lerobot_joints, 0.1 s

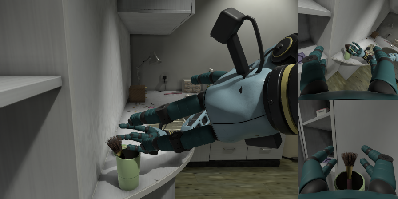R joints 25 61 -66 96 -112 -47 -101, 551 -226 167, 85 45 28, 47 -88 -2, 63, tips 19 -40 131, 19 39 131, -19 39 131, -19 -39 131. L joints 14 18 -12 137 -126 71 -83, 455 29 325, 53 -80 -28, -73 -60 32, 112, tips 19 66 131, 19 -66 131, -19 -66 131, -19 66 131. Torso joints 679. Camera 505 294 399, -3 -97 -22, -100 3 1
{"right_j1.pos": 25.2, "right_j2.pos": 61.2, "right_j3.pos": -65.8, "right_j4.pos": 96.3, "right_j5.pos": -111.6, "right_j6.pos": -47.1, "right_j7.pos": -100.8, "right_grip.pos": 56, "right_thumb_x.pos": 18.6, "right_thumb_y.pos": -40.4, "right_thumb_z.pos": 131.2, "right_index_x.pos": 18.6, "right_index_y.pos": 38.8, "right_index_z.pos": 131.4, "right_middle_x.pos": -18.6, "right_middle_y.pos": 38.9, "right_middle_z.pos": 131.1, "right_ring_x.pos": -18.6, "right_ring_y.pos": -38.6, "right_ring_z.pos": 131.1, "left_j1.pos": 14.3, "left_j2.pos": 17.8, "left_j3.pos": -12.3, "left_j4.pos": 136.8, "left_j5.pos": -125.7, "left_j6.pos": 70.6, "left_j7.pos": -83.1, "left_grip.pos": 100, "left_thumb_x.pos": 18.6, "left_thumb_y.pos": 66.1, "left_thumb_z.pos": 131.0, "left_index_x.pos": 18.6, "left_index_y.pos": -66.2, "left_index_z.pos": 131.0, "left_middle_x.pos": -18.6, "left_middle_y.pos": -66.2, "left_middle_z.pos": 131.0, "left_ring_x.pos": -18.6, "left_ring_y.pos": 66.2, "left_ring_z.pos": 131.0, "t1.pos": 678.5}

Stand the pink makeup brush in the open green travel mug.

{"right_j1.pos": 21.6, "right_j2.pos": 69.7, "right_j3.pos": -64.6, "right_j4.pos": 105.2, "right_j5.pos": -108.6, "right_j6.pos": -49.2, "right_j7.pos": -102.6, "right_grip.pos": 62, "right_thumb_x.pos": 18.6, "right_thumb_y.pos": -42.5, "right_thumb_z.pos": 131.0, "right_index_x.pos": 18.6, "right_index_y.pos": 42.3, "right_index_z.pos": 131.1, "right_middle_x.pos": -18.6, "right_middle_y.pos": 42.5, "right_middle_z.pos": 130.8, "right_ring_x.pos": -18.6, "right_ring_y.pos": -43.0, "right_ring_z.pos": 130.8, "left_j1.pos": 14.3, "left_j2.pos": 17.8, "left_j3.pos": -12.3, "left_j4.pos": 136.9, "left_j5.pos": -125.7, "left_j6.pos": 70.7, "left_j7.pos": -83.0, "left_grip.pos": 100, "left_thumb_x.pos": 18.6, "left_thumb_y.pos": 66.1, "left_thumb_z.pos": 131.0, "left_index_x.pos": 18.6, "left_index_y.pos": -66.2, "left_index_z.pos": 131.0, "left_middle_x.pos": -18.6, "left_middle_y.pos": -66.2, "left_middle_z.pos": 131.0, "left_ring_x.pos": -18.6, "left_ring_y.pos": 66.2, "left_ring_z.pos": 131.0, "t1.pos": 678.6}
